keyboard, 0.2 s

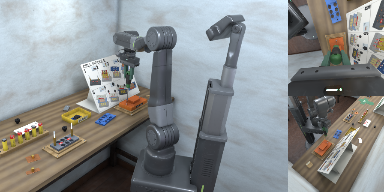R -44 546 1459, 0 100 0, -78 0 62, 31. Base. Camera 1587, 3 41 91, 100 -8 0

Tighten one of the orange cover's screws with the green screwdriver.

> d1 q25 x10
